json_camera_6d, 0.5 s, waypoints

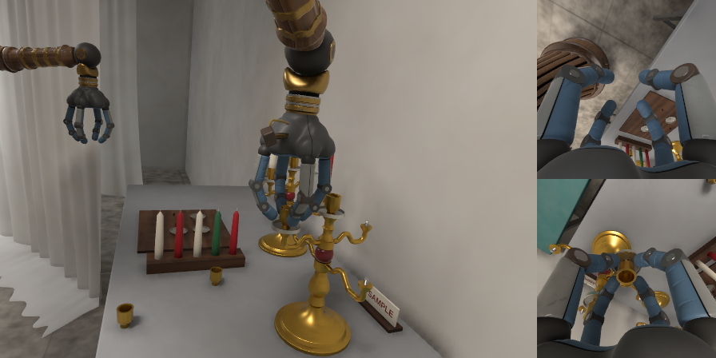R 36 60 609, -12 96 24, -27 -26 93, 39, tips 0 -29 179, 29 0 179, 0 30 179, -29 0 179. L -649 -151 1192, -11 97 24, -5 -24 97, 59, tips 0 40 179, 39 0 179, 0 -39 179, -39 0 179. Camera 468, 11 -97 -24
{"right": {"position": [0.036, 0.060, 0.609], "rotation": [-0.955, -0.043, -0.293, -0.273, -0.259, 0.926], "gripper": 0.039, "thumb": [0.000, -0.029, 0.179], "index": [0.029, 0.000, 0.179], "middle": [0.000, 0.030, 0.179], "ring": [-0.029, 0.000, 0.179]}, "left": {"position": [-0.649, -0.151, 1.192], "rotation": [-0.993, -0.091, -0.073, -0.049, -0.244, 0.969], "gripper": 0.059, "thumb": [0.000, 0.040, 0.179], "index": [0.039, 0.000, 0.179], "middle": [0.000, -0.039, 0.179], "ring": [-0.039, 0.000, 0.179]}}

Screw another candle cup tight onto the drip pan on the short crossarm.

{"right": {"position": [0.036, 0.060, 0.609], "rotation": [-0.351, 0.186, -0.918, -0.929, -0.190, 0.317], "gripper": 0.039, "thumb": [0.000, -0.028, 0.178], "index": [0.029, 0.000, 0.179], "middle": [0.000, 0.030, 0.179], "ring": [-0.028, 0.000, 0.179]}, "left": {"position": [-0.649, -0.151, 1.192], "rotation": [-0.993, -0.090, -0.073, -0.049, -0.243, 0.969], "gripper": 0.059, "thumb": [0.000, 0.041, 0.179], "index": [0.039, 0.000, 0.179], "middle": [0.000, -0.039, 0.179], "ring": [-0.039, 0.000, 0.179]}}
